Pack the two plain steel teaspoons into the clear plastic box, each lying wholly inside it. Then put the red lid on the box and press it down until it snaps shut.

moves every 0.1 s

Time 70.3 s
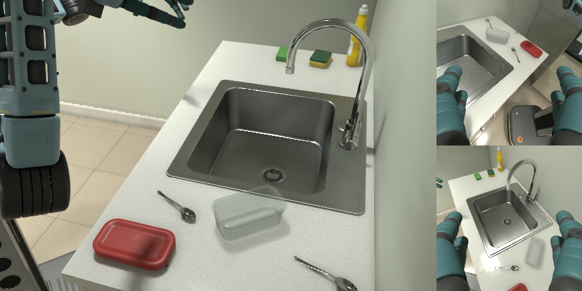C538 R473557415560552560571498430112t519434631i519566631m481566631r481434631e433597350 L459599525525546415411476461112t519566631i519434631m481434631r481566631e379613570

R498499500t500501500i500499500m500499500r500501500 L498499500
R504504497500502500500t500512500i500488500m500488500r500512500
R513513492499506500500
R524524485499510501500t500511500i500489500m500489500r500511500
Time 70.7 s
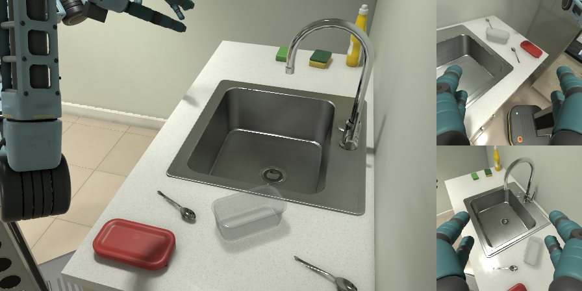C538 R476559413562553558569498427094t519445631i519556632m481556632r481444632e433598350 L459598525525546415411476461112t519566631i519434631m481434631r481566631e379613570

R533533480499514502500t500511499i500490499m500490499r500510499 L499500500
R539540477499517502500t500511500i500490500m500490500r500511500
R541544476498519502500t500511500i500489500m500489500r500511500
R541547476498519503500t500512500i500489500m500489500r500511500
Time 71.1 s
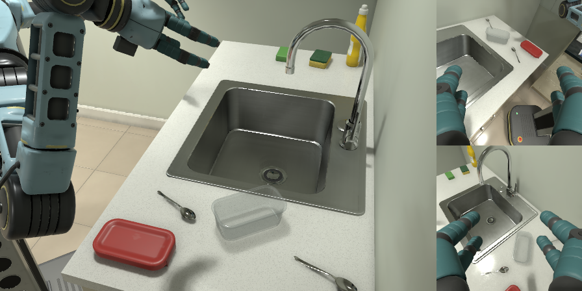C538 R490573405571555544554499416070t519458631i519544631m481544631r481456631e432608350 L459599524525546415411476461112t519566631i519434631m481434631r481566631e379613570

R540548476498520503500t500512500i500489500m500489500r500511500
R539549476499520503500t500512500i500489500m500489500r500511500
R539550476499521503500t500512500i500488500m500488500r500512500e486519499
R539550476499521503500t500512500i500488500m500488500r500512500
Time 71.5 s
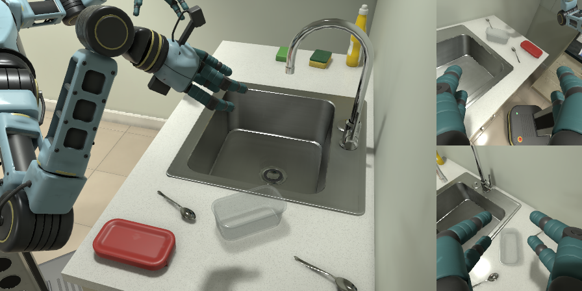C538 R504589397576559527534500406042t519473631i519531632m481531632r481469632e428617351 L459599524525546415411476461112t519566631i519434631m481434631r481566631e379613570

R539551477498521503500t500512500i500488500m500488500r500512500
R538551477499520503500t500506500i500488500m500488500r500512500
R538552477499520502500t500504500i500494500m500494500r500506500
R537552477500521502500i500497499m500497499r500503499
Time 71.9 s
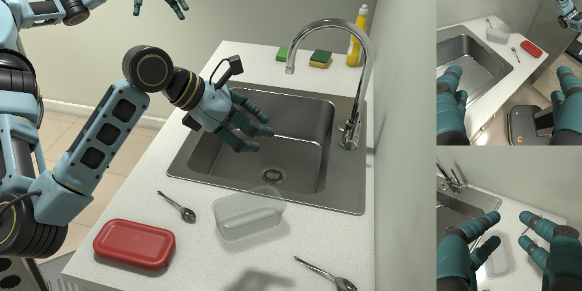C538 R518607389578562509511500401022t519482631i519520632m481520632r481480632e425620350 L459599524525546415411476461112t519566631i519434631m481434631r481566631e379613570

R537552477500521503500t500505499i500494498m500494498r500506498
R537553478500521503500t500501500i500497500m500497500r500502500
R536553478500521503500
R536554479500521503500t500498500
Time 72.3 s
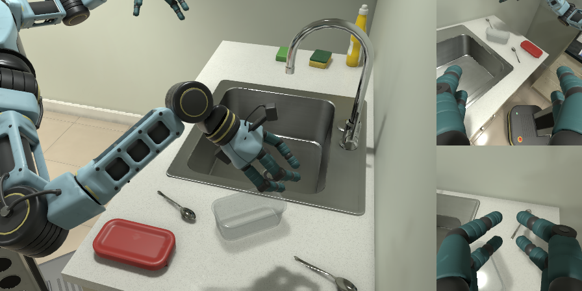C538 R530625381575565490487500401017t519484631i519517631m481517631r481483631e427617350 L459599524525546415411476461112t519566631i519434631m481434631r481566631e379613570

R536554479501522503500
R535554479501522503500
R534555477501522503500
R533554475501522503500e550422533
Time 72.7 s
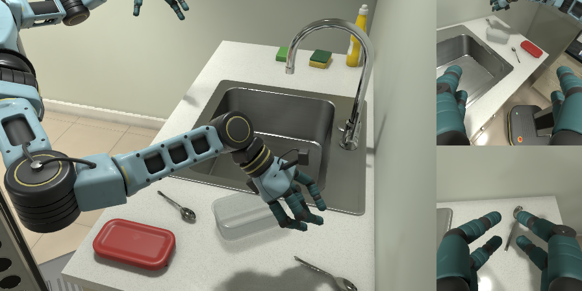C538 R543645374567569473463500407018t519483631i519517631m481517631r481482631e436603352 L459599524525546415411476461112t519566631i519434631m481434631r481566631e379613570

R533552474501523503500e558434552
R530550480502522503500
R527547488502519502500e553488565
R521539493502514501500e541504556
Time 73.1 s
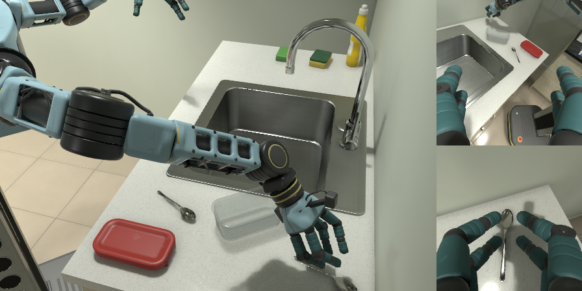C538 R553662366556572458441499419018t519483631i519517631m481517631r481482631e454586369 L459599525525546415411476461112t519566631i519434631m481434631r481566631e379613570

R514531497e531502552
R508518498e522498543
Re513496528
R501499500
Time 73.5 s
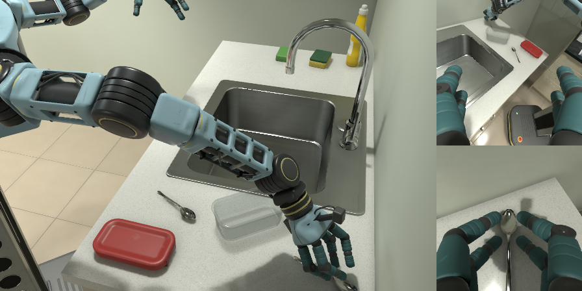C538 R556668365554572456437500422018t519483631i519517631m481517631r481482631e462586384 L459599525525546415411476461112t519566631i519434631m481434631r481566631e379613571

hold
hold
hold
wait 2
R497498501
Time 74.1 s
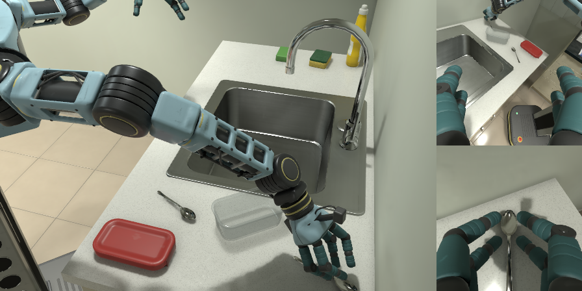C538 R556668365554572456437500422018t519483631i519517631m481517631r481482631e462586385 L459599524525546415411476461112t519566631i519434631m481434631r481566631e379613570

R496497501
hold
hold
hold
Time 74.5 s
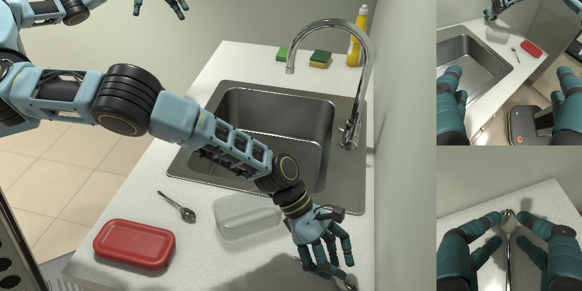C538 R556668365554572456437500422018t519483631i519517631m481517631r481482631e462585384 L459599524525546415411476461112t519566631i519434631m481434631r481566631e379613570

hold
R498501501
R498503501e503502507
R498504502e506501513
R498503501500501500500e506497520
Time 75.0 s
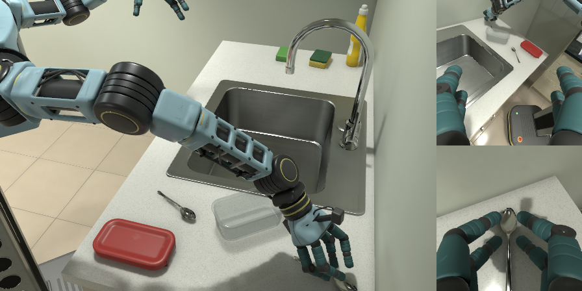C538 R556669365554572456437500422018t519483631i519517631m481517631r481482631e463585386 L459599524525546415411476461112t519566631i519434631m481434631r481566631e379613570

Re507497521
hold
hold
hold
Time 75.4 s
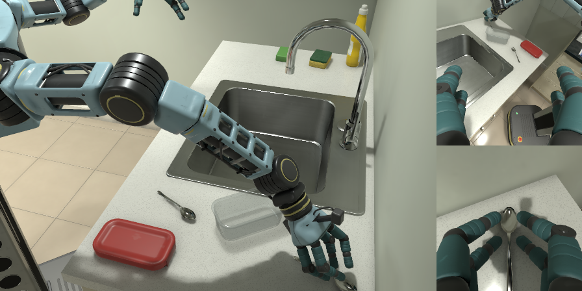C538 R556670365554572456437500423018t519483631i519517631m481517631r481482631e464584391 L459599525525546415411476461112t519566631i519434631m481434631r481566631e379613571

hold
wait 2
R498498501 L498500501
Re500502501 L498504501e501504499
Re499503500 L498509500e501509499
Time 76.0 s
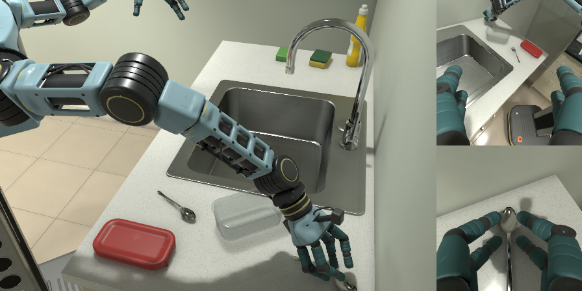C538 R556670365554572456437500423018t519483631i519517631m481517631r481482631e464584391 L459599525525546415411476461112t519566631i519434631m481434631r481566631e379613571

R498498500e497506498 L498514500e502515499
Re496508496 L498517500e502518499
Re495509496 L498519501e502520499
Re496509496 L498518501e501518499
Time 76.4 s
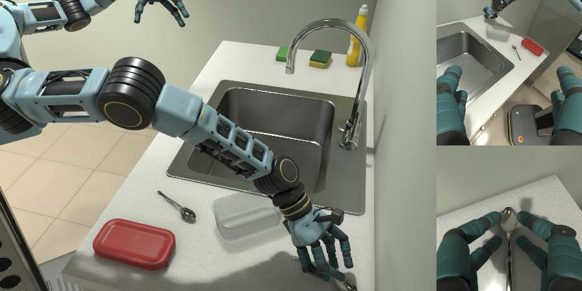C538 R556670365554572456437500422018t519483631i519517631m481517631r481482631e463585390 L459604524525546415411476461112t519566631i519434631m481434631r481566631e379619570

R498499500e497508498 L498515501e501515499
Re498506499 L498509500
hold
hold
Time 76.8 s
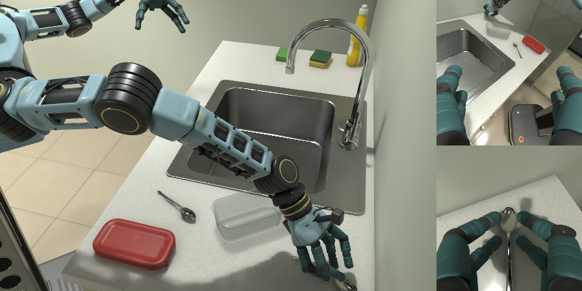C538 R556670365554572456437500423018t519483631i519517631m481517631r481482631e462587389 L459608525525546415411476461112t519566631i519434631m481434631r481566631e379623570

hold
hold
R499500501
R499502501
R500504501e502509497
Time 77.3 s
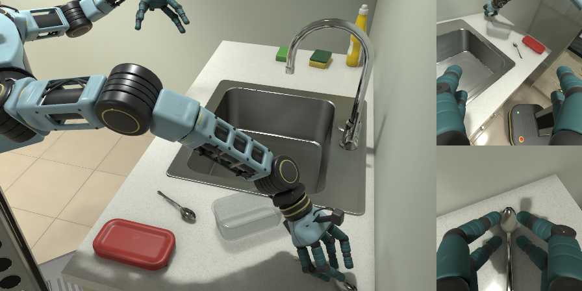C538 R556670365554572456437500423018t519483631i519517631m481517631r481482631e462587389 L459608524525546415411476461112t519566631i519434631m481434631r481566631e379623570

R500505501e501509496
R499505500e501509496
R499504500500500499500
R498504500
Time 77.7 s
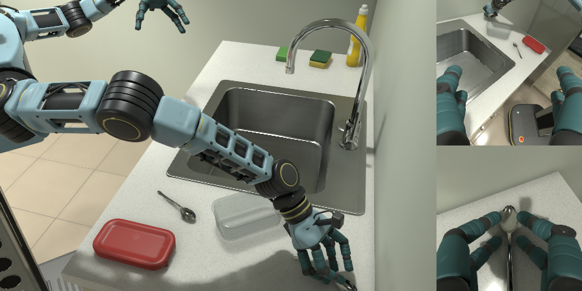C538 R556672365554572456437500423018t519483631i519517631m481517631r481482631e462590387 L459609524525546415411476461112t519566631i519434631m481434631r481566631e379623570

R498503501
R498503501
R498503501
R499503500
